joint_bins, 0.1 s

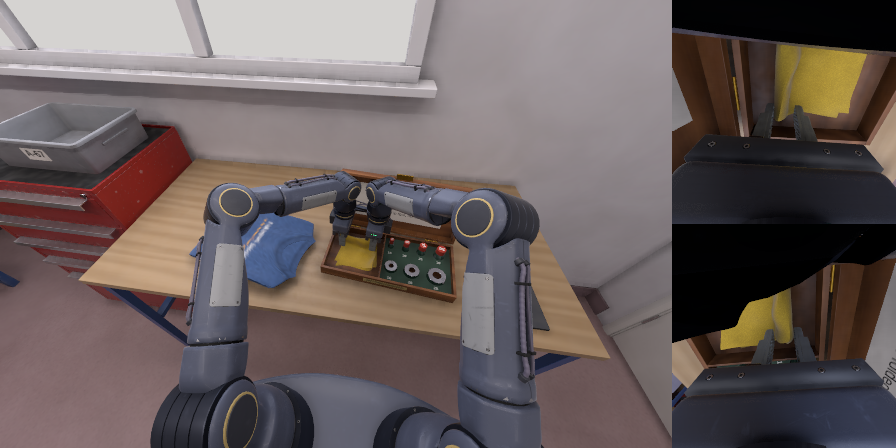R joints -14 60 7 68 -28 63 -48, 577 -41 834, 0 0 -100, 99 -15 0, 28. L joints 4 66 39 65 -57 74 -55, 590 60 828, 0 0 -100, -99 14 0, 28. Torso joints 466. Base. Head 8 47. Camera 53 11 1480, 67 10 -73, 14 -99 0

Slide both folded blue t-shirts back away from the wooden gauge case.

128 130 128 124 128 130 126 65 127 129 128 124 129 130 126 65 128 128 128 128 128 128
